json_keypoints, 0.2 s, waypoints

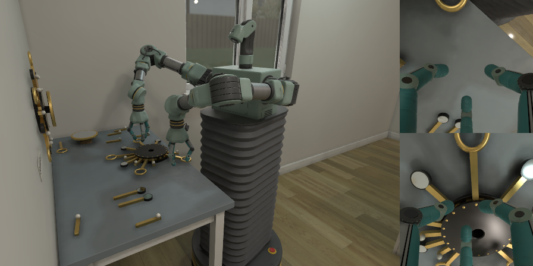R 362 -403 916, 0 0 -100, -68 74 0, 42, tips 0 -29 147, 25 15 146, -25 14 146. L 388 -71 916, 0 0 -100, -78 63 0, 60, tips 0 38 146, 33 -19 147, -33 -19 147. Base. Camera 1022 684 1404, -67 -66 -35, -70 71 1
{"right": {"points": [361.6, -403.2, 1036.1, 382.8, -425.6, 916.1, 340.8, -380.1, 916.1], "thumb": [0.0, -28.9, 146.6], "index": [25.0, 14.8, 146.3], "middle": [-25.3, 14.3, 146.3]}, "left": {"points": [388.6, -70.7, 1036.4, 357.1, -45.7, 916.6, 419.3, -95.5, 916.3], "thumb": [0.0, 38.1, 146.3], "index": [32.7, -18.7, 146.8], "middle": [-32.9, -18.6, 147.1]}, "base": [0.0, 0.0, 0.000]}

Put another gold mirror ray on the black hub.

{"right": {"points": [363.3, -425.4, 1022.0, 382.6, -449.3, 901.9, 344.1, -400.4, 902.1], "thumb": [0.0, -29.6, 146.8], "index": [24.3, 15.2, 146.3], "middle": [-25.3, 14.4, 146.2]}, "left": {"points": [401.1, -67.9, 1021.4, 362.9, -53.7, 901.6, 438.0, -81.8, 901.1], "thumb": [0.0, 38.5, 146.3], "index": [32.8, -18.9, 146.8], "middle": [-33.1, -18.7, 147.1]}, "base": [0.1, 0.3, 0.001]}
